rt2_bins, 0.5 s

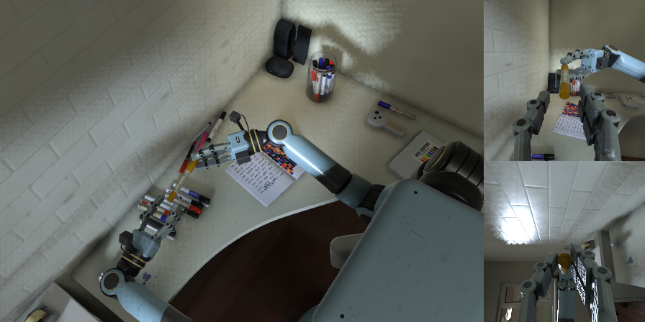R 587 -107 326, 64 76 -12, 1 -16 -99, 18. L 573 28 302, 11 -98 15, -99 -11 0, 40. Camera 67 295 1314, 36 -40 -85, -81 -59 -6

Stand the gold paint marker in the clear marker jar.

0 153 42 138 68 135 106 255 118 181 127 141 133 162 156
